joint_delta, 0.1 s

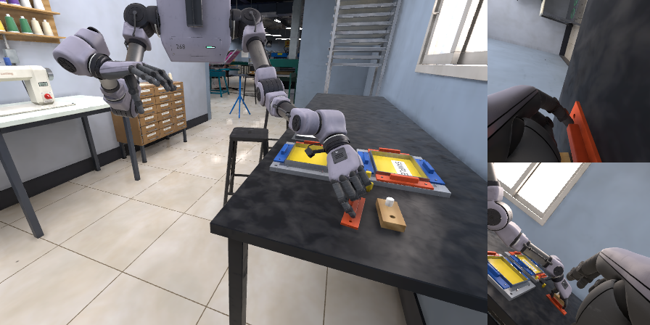R joints 21 10 117 78 -92 -40, 487 -92 1034, 11 55 -83, 17 81 56, 96, tips 15 -12 123, 26 105 124, 5 106 125, -16 106 122, -40 102 103. L joints 38 9 49 11 -33 -53, 730 402 824, 39 47 -79, -83 54 -8, 45, tips 15 -6 124, 24 -89 125, 5 -43 74, -11 -40 66, -27 -38 59. Torso joints 450. Base. Camera 1167 78 1132, -91 11 -40, 11 99 2

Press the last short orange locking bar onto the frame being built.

L500500500501500500483t501487500i499513500m500500499r500500498l500500499 B500500500
